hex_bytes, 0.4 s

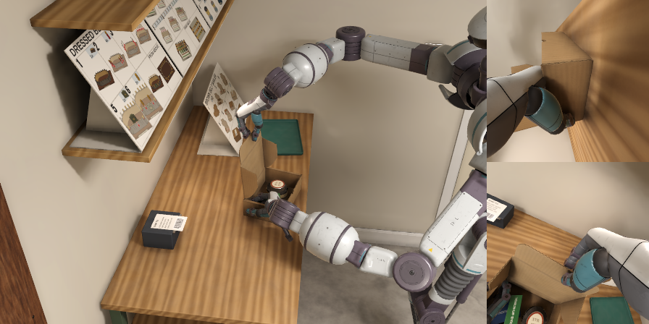R 25 1039 1671, 9 100 -2, -92 9 38, 0, tips 21 48 153, 30 65 154, 5 66 154. L 27 1269 1529, -75 52 40, -45 4 -89, 3, tips 21 -42 153, 29 -65 154, 6 -65 155. Base. Camera 2149, 0 57 82, 100 0 0

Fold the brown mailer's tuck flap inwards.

8037D38015DB803803FFF800800800800800800800800800800800800800800800FFF800800800800800800800800800800800800
